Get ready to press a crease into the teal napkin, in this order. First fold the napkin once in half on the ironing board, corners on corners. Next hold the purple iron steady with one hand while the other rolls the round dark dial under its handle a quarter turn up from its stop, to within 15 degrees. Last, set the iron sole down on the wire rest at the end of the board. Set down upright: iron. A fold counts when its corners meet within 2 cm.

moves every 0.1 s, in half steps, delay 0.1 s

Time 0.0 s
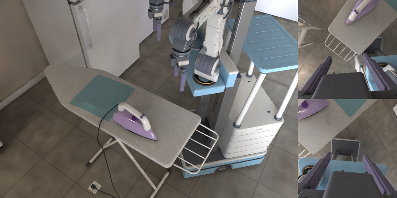C548 R500690538500600500482500598080e548626594 L521684443500600500482500598080e564626502

hold
L492508504500504500500
L477520509500512500500
L455540517500522500500
L435558524500532500496
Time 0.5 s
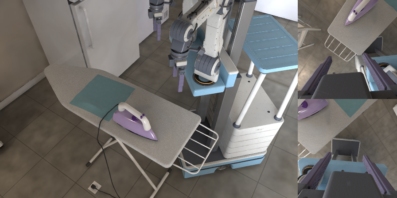C548 R500690539500600500482500598080e548626594 L518686444500600500486500599080e564626502

L421572528500540500500
L413576531500544500500
L412578533500544500500
L411580534502544501500
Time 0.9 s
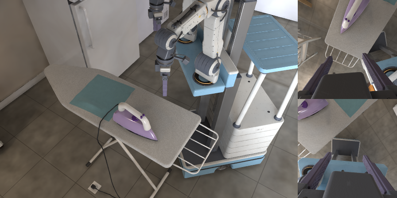C548 R500690538500600500482500598080e548626594 L505698448501600500509500600076e560626498

L411580534500544503500
L411580534500544503496
L410580532499544502500
L410580532500544500500
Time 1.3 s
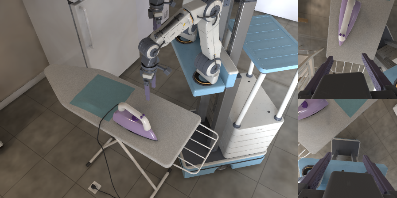C548 R500690538500600500482500598080e548626594 L489712454500600500535500594072e550627492

L412580530502544501500
L416582531502544501500
L427584527500538503500
L442588522499530502497
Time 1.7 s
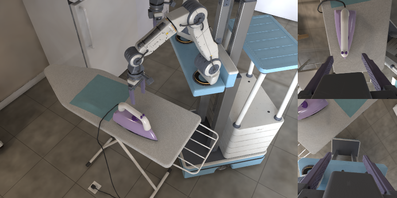C548 R500690538500600500482500598080e548626594 L474727460501600500559499581072e536632488

L464584514499518502497
L481572507
L493550502
L499526502
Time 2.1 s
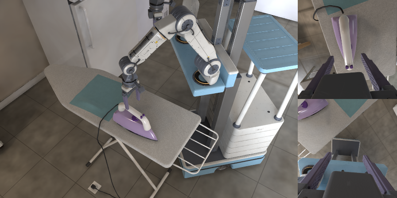C548 R500690538500600500482500598080e548626594 L468741462501600500567500574069e525637486

hold
hold
hold
L500520500502498501495
L500542500502498501488
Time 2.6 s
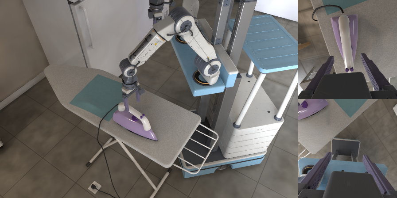C548 R500690538500600500482500598080e548626594 L467743462500600500567500574069e524638485

L500564500
L500570500500498500495
L500564500
L500554500500498500500
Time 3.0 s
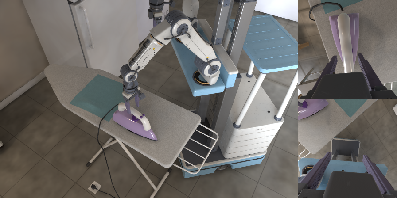C548 R500690538500600500482500598080e548626594 L467752462500600500566500575052e519641483

L500532500
L500514500
hold
L500500500500500500494
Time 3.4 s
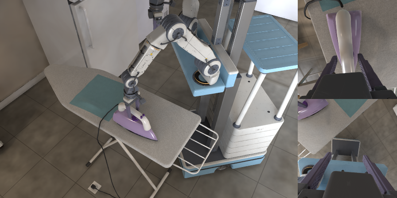C548 R500690538500600500482500598080e548626594 L467759462500600500565500576052e516644482

hold
hold
hold
L500500500500500500494
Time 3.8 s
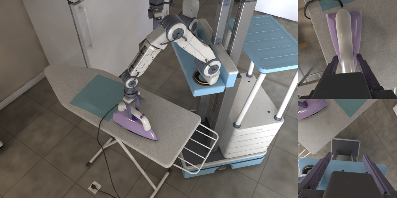C548 R500690538500600500482500598080e548626594 L467759462500600500565500576046e516644482

hold
L500500500500500500460
hold
hold
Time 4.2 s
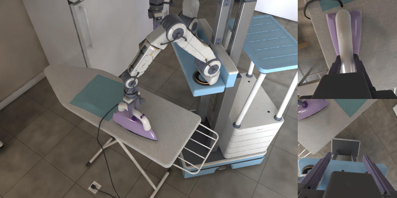C548 R500690538500600500482500598080e548626594 L467759462500600500565500576029e516644482

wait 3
L506480500
L510462498500498500500
L517454496500488500500
L519460496500476500500
L524466497500466500500
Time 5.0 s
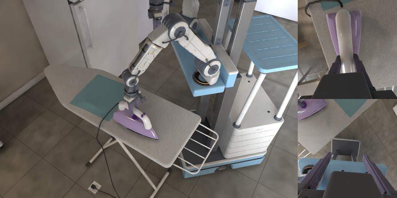C548 R500690538500600500482500598080e548626594 L469756462500600500564500577029e518642482

L524474497500460500500
L525480495500456500500
L527490496500456500500
L528492495498456499500
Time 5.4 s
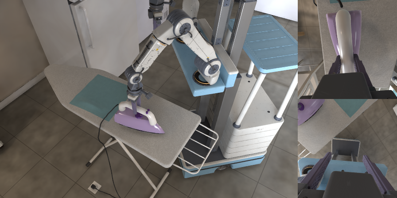C548 R500690538500600500482500598080e548626594 L473752461500600501544500590029e523639483

L528492495498456499500
L529492496498456499500
L528492498500456500500
L529492496500456500500
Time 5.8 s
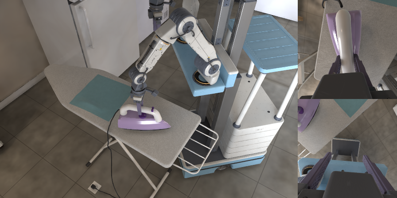C548 R500690538500600500482500598080e548626594 L478752460500600500518500598029e525637483

L528492495500456500500
L528492495500456500500
L528490498500456500500
L527490496500456500500
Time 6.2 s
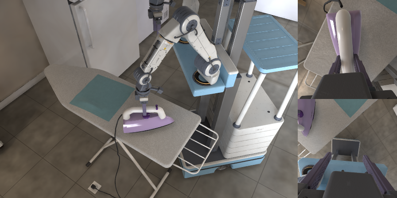C548 R500690538500600500482500598080e548626594 L483752459499600500491500600029e528636483

L528492495498456499500
L529492496500456497500
L529494496501456498500
L529492496500456500500
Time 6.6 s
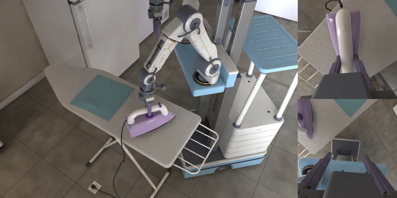C548 R500690538500600500482500598080e548626594 L487752459500600500464500593029e531634483

L528492495500456500500
L529492496500456500500
L528492498501456498500
L529492496500456500500
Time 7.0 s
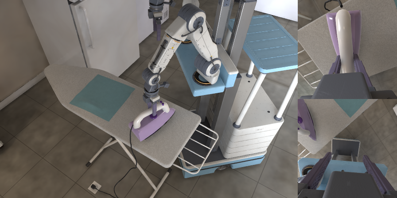C548 R500690538500600500482500598080e548626594 L492752458500600500440500580029e534633483

L527494496498458499500
L521506497500466500500
L517516499501474498500
L511524499
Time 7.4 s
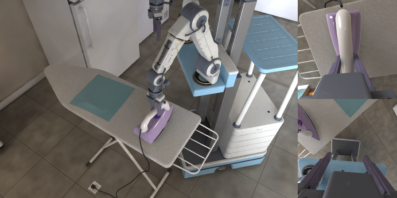C548 R500690538500600500482500598080e548626594 L497753457499600499421500562029e536632483

L506522500
L503518500
L502514501500500500500
L502508501
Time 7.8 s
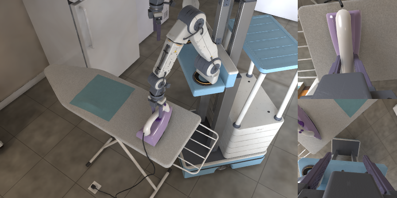C548 R500690538500600500482500598080e548626594 L498758457500600500418500557029e533634481

hold
hold
hold
hold
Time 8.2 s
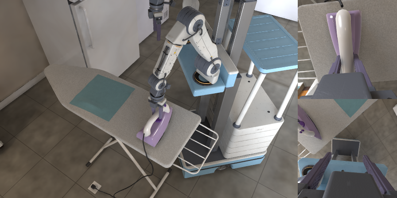C548 R500690538500600500482500598080e548626594 L498759457500600500418500557029e532635480

L500492500
hold
hold
hold
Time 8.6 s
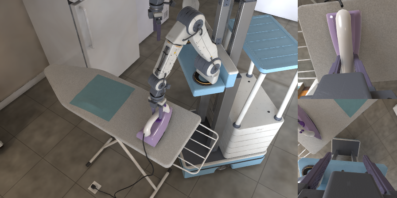C548 R500691538500600500482500598080e548626594 L498759457500600500418500557029e533635480

L500500500500500500540
L500500500500500500540
L502502501500500500523
hold
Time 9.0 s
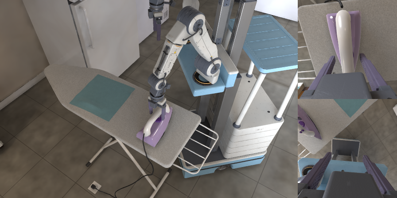C548 R500690539500600500482500598080e548626594 L498759457499600500418500557069e532635480

R499500502 L502498501500500500505
R490510502499496502500 L502476501
R475524505497490503500 L497450503500498500505
R457544508496482505500 L477430509496498502500
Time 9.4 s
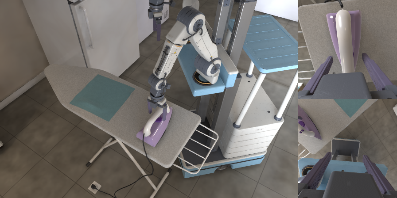C548 R500691539500600500481500598080e548626594 L498758457500600500418500557075e533634481

R438560511495476506500 L449426517492498504500
R423574513494472510500 L416452528488498508500
R416580515492468512500 L392482537482498511500
R413584516492466512500 L379508544481498513500
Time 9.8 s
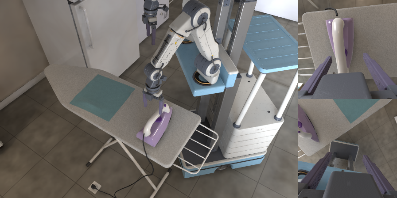C548 R490700540497600497469502595080e545626591 L491747459497600495417500556080e538631487

R413586516491466511500 L372518546480496514500
R413586516492466512500 L371518548480496514500
R413584516492468512500 L372518546480496514500
R413584513492466512500 L372518546480498514500
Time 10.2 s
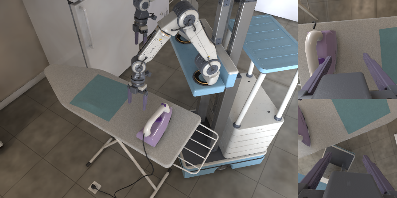C548 R475715543492599490450504586080e538626587 L469749467490598483416501554080e526635491

R413584513492466512500 L372518546480498514500
R415586514492466512500 L372516546480498514500
R413586516492468512500 L372516546480496514500
R413584516492468512500 L373516545480496514500
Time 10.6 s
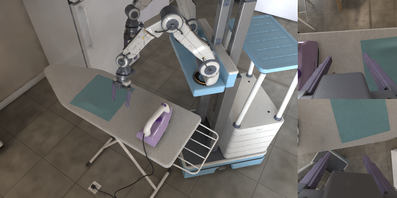C548 R460730545488598484433504574080e524629582 L447752475483594471415501553080e512643497

R413584516491466514500 L372516546479496516500
R415584514490466512500 L372516546479498516500
R417586514491466511500 L373516547477498515500
R427590512492468512500 L376524544477498515500
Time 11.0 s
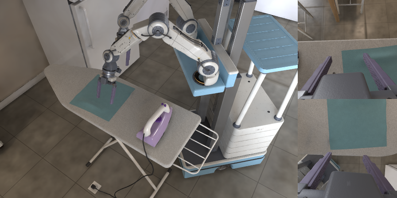C548 R445745548486596476419503559080e507637580 L424755483476588459414500551080e499656505

R438594511494472510500 L381534541477498515500
R457594508496480507500 L403554534482498511500
R469590505 L431570526
R485576503 L461576515496500505500
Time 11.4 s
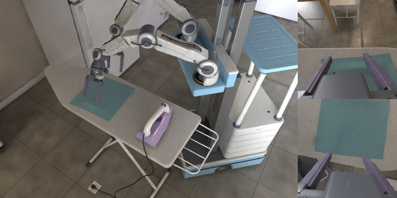C548 R433761550486594470410501544080e492648580 L404760490471580448413500549080e488677513

R493560502 L482568506
R497538500 L493544502
L497522500
hold
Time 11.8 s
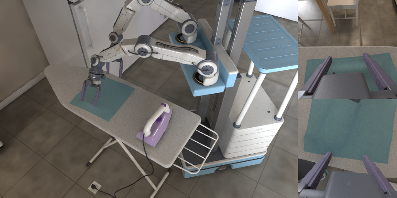C548 R431773550486594469410500543080e485655579 L399772492470579446413500549080e484691515

hold
hold
R501516498 L500514500
R501532498499500502500 L500530500
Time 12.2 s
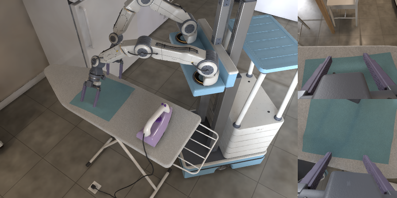C548 R431774550485594469410500543080e484655579 L399773492469579446413500549080e484692515

R500546497 L501546498
R498548499 L501550498
R498546499 L501546498
R500540500 L500542500
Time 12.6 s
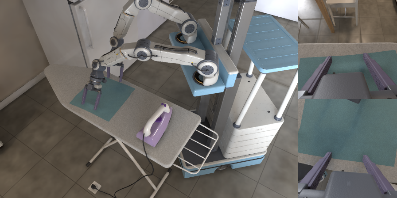C548 R431781550485594469410500543080e481660578 L399781492469579446413500549080e483696515

R500526500 L500526500
hold
hold
L500500500
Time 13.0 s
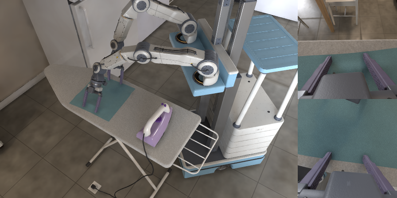C548 R431786550485594469410500543080e479663578 L399785492469579446413500549080e482700515

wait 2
R500502500 L500504500
R500504500 L500508500
R500506500 L500510500
R500506500500500500490 L500512500500500500490
hold
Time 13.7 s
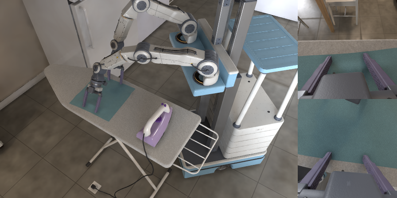C548 R431786550485594469410500543080e478664578 L399785492469578446413500549080e482701515

R500508500 L500512500501500498500
hold
R500506500500500500490 L500510500501500498490
R500506500500500500490 L503510500501500498490
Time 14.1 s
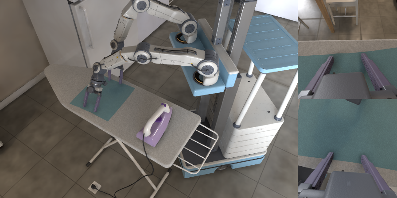C548 R431786550485594468410500543071e478664578 L399785492469578446413500549070e482702515

R500508500500500500490 L503510500501500498490
R502508501501500498490 L503510500501500498490
R502506501501500498490 L503510500501500498490
R502506501501500498490 L503510500501500498490
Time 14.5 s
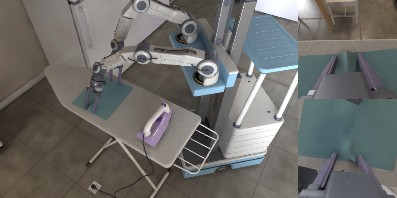C548 R431786550485594468410500543052e478664578 L399785492469578446413500549052e482702515

R502506501500500500490 L503510500501500498490
R502508501500500500490 L503510500501500498490
R502508501500500500490 L503510500501500498490
R502508501501500498490 L504510501501500498490
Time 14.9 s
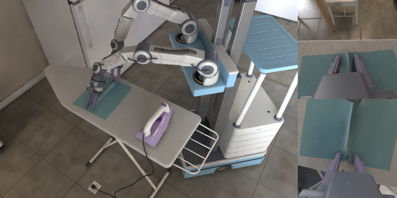C548 R431786550485594468410500543033e478664578 L399785492469578446413500549033e482701515

R502508501501500498491 L504510501501500498490
L504510501500500497490
R502508501500500500492 L502512501501500498493
R503508503500500500492
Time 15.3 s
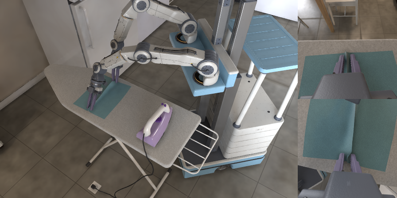C548 R431786550485594468410500543015e478664578 L399785492469578446413500549015e482701515

hold
L503510503
hold
hold
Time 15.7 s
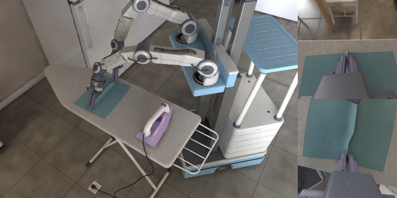C548 R431786550484593468410499543006e478664578 L399785492469579446413500549007e482701516

L503510503501500498495
hold
hold
L503512500
R504510501
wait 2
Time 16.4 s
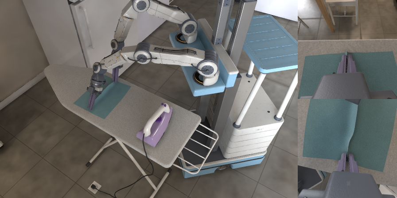C548 R431786550484593468410499543006e478664578 L399785493469578446413500549002e482701516

L504510501
R504508501
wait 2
L502512501
R504510501
hold
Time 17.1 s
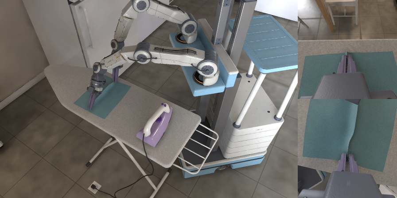C548 R431786550484593468410499543006e478663578 L399785493469578446413500549002e482701516

hold
L504510501
R504508501
hold
hold
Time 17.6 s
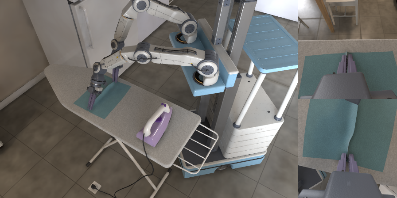C548 R431786550484593468410499543006e478663578 L399785493469578446413500549002e482701516

R504510501
hold
hold
R504508501 L503512500
hold
hold
R504510501
L503510500
hold
hold
R504508501
hold
hold
R504510501
hold
hold
R504508501
L503512500
hold
R504510501 L503510500
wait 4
R504508501
hold
L503512500
R504510501
L503510500
hold
hold
R500486503 L500486503
R498460506 L496462505
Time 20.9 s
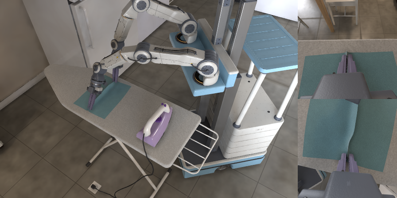C548 R431786550484593468410499543006e478663578 L399785493469579446413500549002e482701516

R491430508501500498495 L491430508
R488412508 L488410508
R485406508 L485404508
R484404510 L485402508
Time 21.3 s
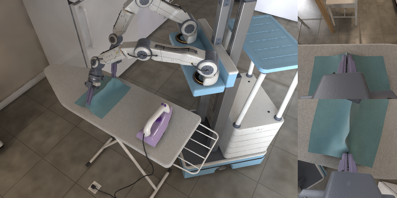C548 R430774551485594469410500543002e483657580 L397774494470579447413500549002e483696516

R484404510 L485404508
R485410508 L485410508
R489426507 L488426508
R492444504 L492446506
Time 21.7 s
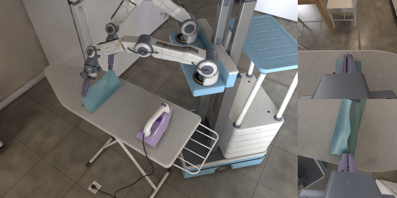C548 R427758553485594469410500543002e489649582 L395757495470579447413500549002e484690516

R495468503 L496470502
L497486500
hold
hold
